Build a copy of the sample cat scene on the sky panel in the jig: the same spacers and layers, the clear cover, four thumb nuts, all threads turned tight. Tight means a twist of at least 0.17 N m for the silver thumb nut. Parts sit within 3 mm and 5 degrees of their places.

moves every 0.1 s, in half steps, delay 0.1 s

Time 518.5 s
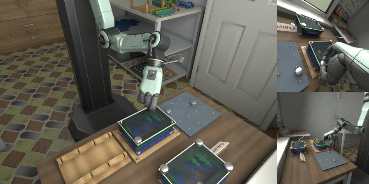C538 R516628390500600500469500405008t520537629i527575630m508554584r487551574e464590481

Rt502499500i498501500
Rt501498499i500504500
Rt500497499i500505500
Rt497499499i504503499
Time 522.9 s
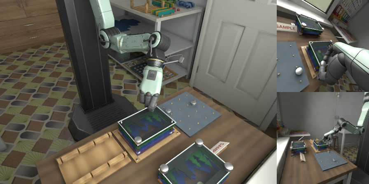C538 R516628390500600500469500405013t522534628i524579630m508554584r487551574e464590481

Rt487503500i513495500
Rt489504500i509494500
Rt496506499i503493499
Rt504509498i497491497
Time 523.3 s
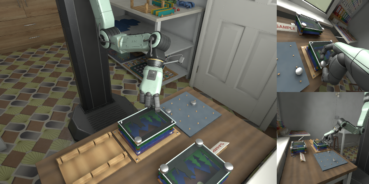C538 R516628390500600500469500405007t508537628i538574630m508554584r487551574e464590481

Rt508512497i494489496
Rt508508498
Rt508508498i494493497
Rt509507497i494493496
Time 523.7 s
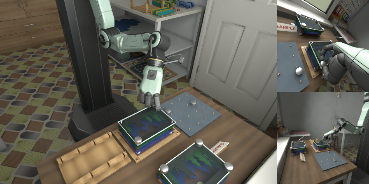C538 R516628390500600500469500405001t510541629i536570630m508554584r487551574e464590481

Rt509507496i494493495
Rt510508495i494493495
Rt510509495i494493495
Rt510509495i495492495
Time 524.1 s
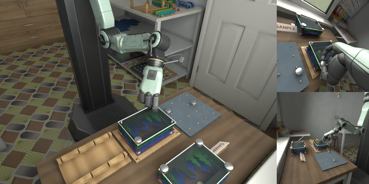C538 R516628390500600500469500405007t515538629i530573631m508554584r487551574e464590481

Ri496491495
Rt507510495
Rt502499499i498500499
Rt501498499i500503499
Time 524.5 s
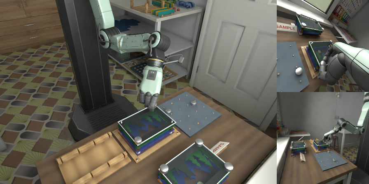C538 R516628390500600500469500405008t522537628i524575631m508554584r487551574e464590481

Rt500497500i500505500
Rt497498500i503503500
Rt492500500i508500500
Rt487502500i512496500
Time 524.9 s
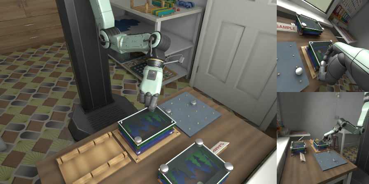C538 R516628390500600500469500405014t521534628i526579630m508554584r487551574e464590481

Rt487504500i511494500
Rt493505500i506494500
Rt501508499i499492498
Rt507511497i494490496
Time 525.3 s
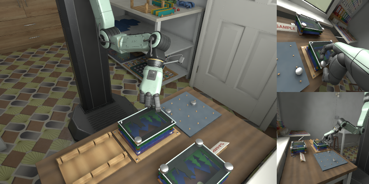C538 R516628390500600500469500405006t507538628i538573630m508554584r487551574e464590481

Rt508511497i494490496
Rt509508498i495493497
Ri495493496
Rt509507496i494493495
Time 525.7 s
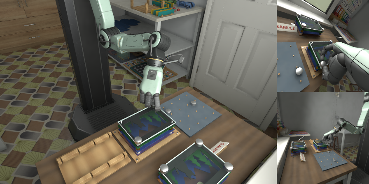C538 R516628390500600500469500405002t511541629i535571631m508554584r487551574e464590481

Rt510507496i494493495
R500502500t510508496i494492495
Rt510509495i494492495
Rt509510495i495491495
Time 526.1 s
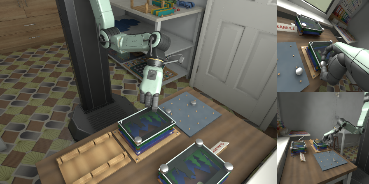C538 R516628390500600500469500405007t516538629i530574631m508554584r487551574e464590481

Rt508510495
Ri499490495
Rt502499499i499502499
Rt502497499i500505499
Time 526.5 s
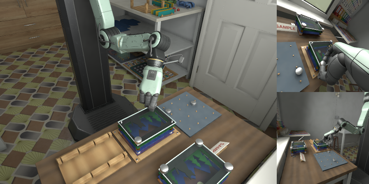C538 R516628390500600500469500405008t522537628i524575631m508554584r487551574e464590481

R500500500500502500500t500497500i501504500
Rt495499500i506502500
Rt489501500i511498500
Rt486504500i512495500
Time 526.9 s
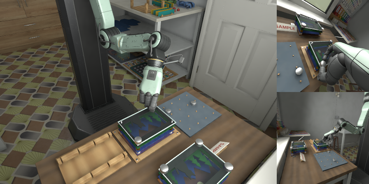C538 R516628390500600500469500405013t519534628i528579630m508554584r487551574e464590481

Rt490505500i508494500
Rt498507500i502493499
Rt505510498i496490497
Rt508511497i493489496
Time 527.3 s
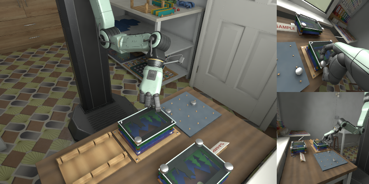C538 R516628390500600500469500405003t508540628i537572630m508554584r487551574e464590481

Rt508508498
Rt509507497i495492496
Rt510507497i495493496
Rt511507496i494493495
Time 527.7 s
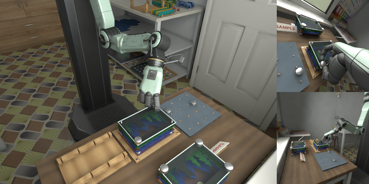C538 R516628390500600499469499405002t510541629i535571630m508554584r487551574e464590481

Rt511507496i493493495
Rt512507496i494492495
Ri495491495
Rt511509495i496491495
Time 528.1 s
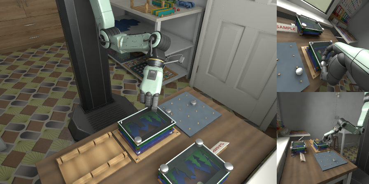C538 R517628390500600499469499405007t517538629i529574631m508554584r487551574e464590481

hold
Rt501499500i497501499
Rt500497500i499505499
Rt499496500
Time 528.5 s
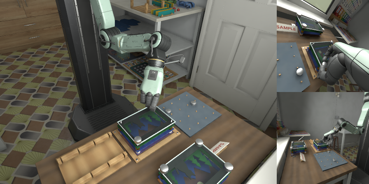C538 R517628389500600499469499405008t523537628i524575631m508554584r487551574e464590481

Rt496498500i504503500
Rt491500500i509499500
R503500499t487503500i512496500
Rt488504500i511495500
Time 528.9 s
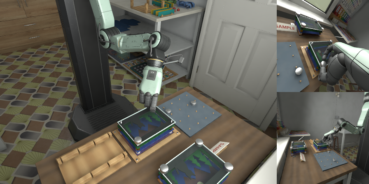C538 R516628390500600500469500405012t516535628i531578630m508554584r487551574e464590481

Rt494506500i504494499
Rt502509499i497491498
Rt507512497i493489496
Rt509509498
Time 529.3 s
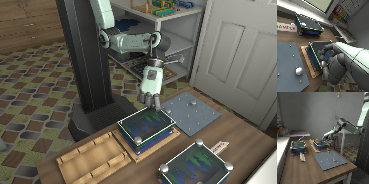C538 R516628390500600500469500405002t509540628i536570629m508554584r487551574e464590481

hold
Rt509508497i496493496
Rt510507496i495494496
Rt510507496i494494496
Rt511508496i494494496
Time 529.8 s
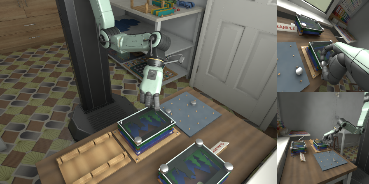C538 R516628390500600500469499405003t512540629i534570630m508554584r487551574e464590481

Rt510509496i495493496
Rt508509496i495493496
Rt506509496
Rt501498500i497503500
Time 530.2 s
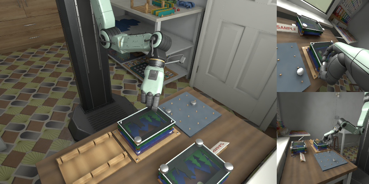C538 R518628390500600499469499405005t522539628i527572630m508554584r487551574e464590481

Rt500497499i498506500
Rt500496499i499508500
Rt497497500i502505500
Rt492499500i507501500
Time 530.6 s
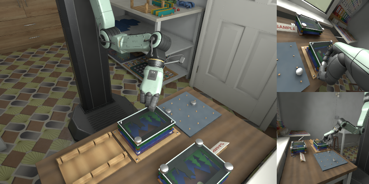C538 R516628390500600500469500405011t523535628i524577630m508554584r487551574e464590481

Rt487502500i511497500
Rt487504500i512494500
Rt492505500i507494500
Rt500507499i501493498
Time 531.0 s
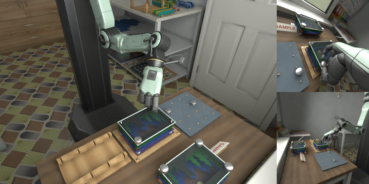C538 R516628390500600500469500405010t511536628i535576630m508554584r487551574e464590481

Rt506511498i495490497
Rt508512497i494489496
Rt508508498i495493498
Rt509508497i495494497
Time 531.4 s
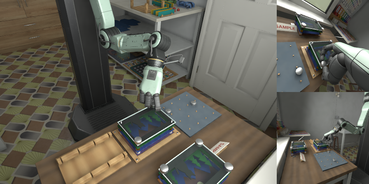C538 R516628390500600500469500405001t510541628i536569629m508554584r487551574e464590481

Ri494494496
Rt510508496
Rt511508495i495494495
Rt511508495i494493495
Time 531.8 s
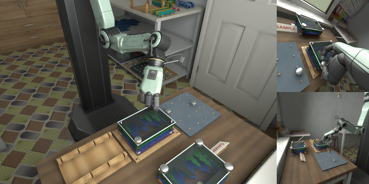C538 R517628390500600499469499405004t512540629i532571631m508554584r487551574e464590481

Rt509509495
Rt507509496i496493495
Ri498493496
Rt501497500i498504500
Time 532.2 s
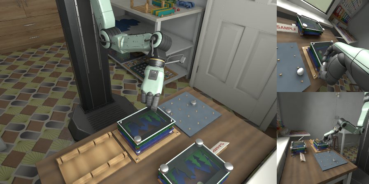C538 R518628390500600499469499405005t522539628i526572630m508554584r487551574e464590481

Rt500496500i499508501
Rt499496500i500508501
Rt494498500i504503500
Rt489501500i510499500
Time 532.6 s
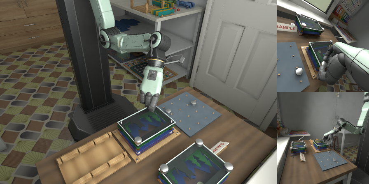C538 R516628390500600500469500405012t523535628i524579630m508554584r487551574e464590481

Rt486503500i512495500
Rt490504500i510494500
Rt497506500i503493499
Rt504509498i497491497
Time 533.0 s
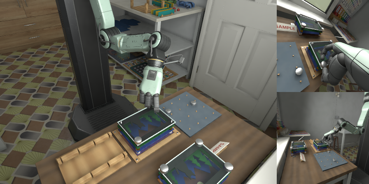C538 R516628390500600500469500405009t509537628i537575630m508554584r487551574e464590481

Rt507512497i493489496
Rt509509498
Ri495493497
Ri496494496
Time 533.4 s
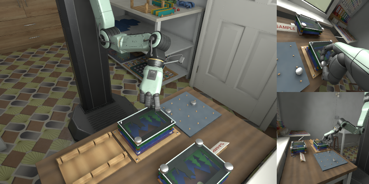C538 R516628390500600500469499405002t510541629i535570630m508554584r487551574e464590481

Rt509508496i495494496
Rt510508495i494494495
Rt511508495
Rt511508495i495493495
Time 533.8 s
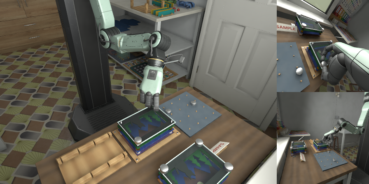C538 R517628390500600499469499405004t513539629i532572630m508554584r487551574e464590481

Rt509509496i496493496
Rt506509496
Rt501498500i497503500
Rt500497500i498506500
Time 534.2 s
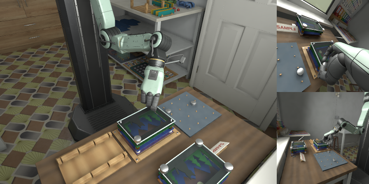C538 R517628390500600499469499405005t523538628i526572630m508554584r487551574e464590481

Rt500496500i499508500
Rt496497500i502504500
Rt491500500i508501500
Rt487502500i512497500
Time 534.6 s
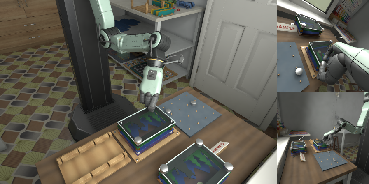C538 R516628390500600500469500405013t522534628i525579630m508554584r487551574e464590481

Rt488504500i512494500
Rt493505500i506493500
Rt501508499i499492499
Rt507511498i494490497
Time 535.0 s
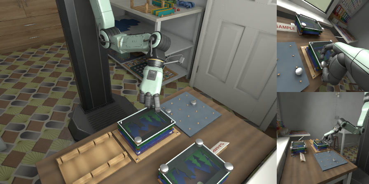C538 R516628390500600500469500405007t508538628i538574630m508554584r487551574e464590481

Rt508512497i494490496
Rt508508498i495493497
Rt508508497
Rt509507496i494494496
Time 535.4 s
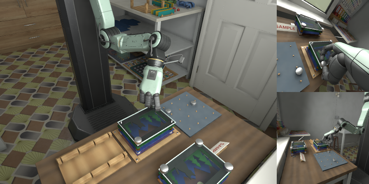C538 R516628390500600500469500405002t510541629i535570630m508554584r487551574e464590481

Rt510507496i494494495
Rt511508495i494494495
Rt511509495i495493495
Rt509509496i496493496
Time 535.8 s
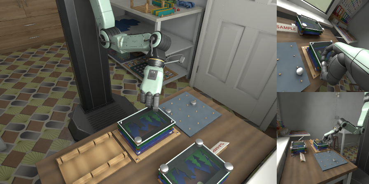C538 R517628390500600499469499405005t516539628i530572631m508554584r487551574e464590481

Ri497493496
hold
Rt500497500i498505500
Rt500496500i499508500
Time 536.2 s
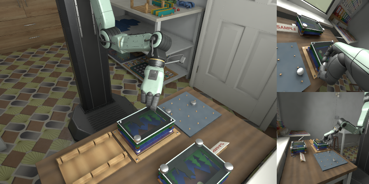C538 R517628390500600500469499405005t523538628i525572630m508554584r487551574e464590481

Rt498496500i500508501
Rt493498500i505503500
Rt488501500i510498500
Rt486503500i512495500
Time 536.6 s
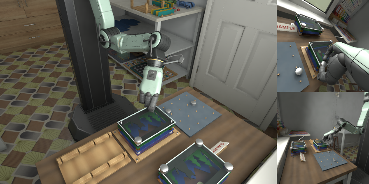C538 R516628390500600500469500405013t521534628i526580630m508554584r487551574e464590481

Rt491505500i509494500
Rt498507499i502493499
Rt505510498i496490497
Rt508512497i493489496
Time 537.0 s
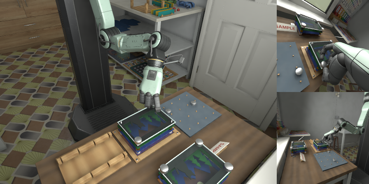C538 R516628390500600500469500405006t508539628i538573630m508554584r487551574e464590481

Rt509509498
Ri495493497
Rt509507496i495493496
Rt510507496i495494496
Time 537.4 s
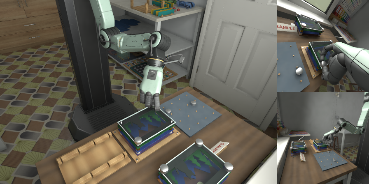C538 R516628390500600499469499405002t510541629i535570630m508554584r487551574e464590481

Rt511508495i495494495
Rt511508496i495493495
Rt509509496i495493495
Rt507509496i496493495
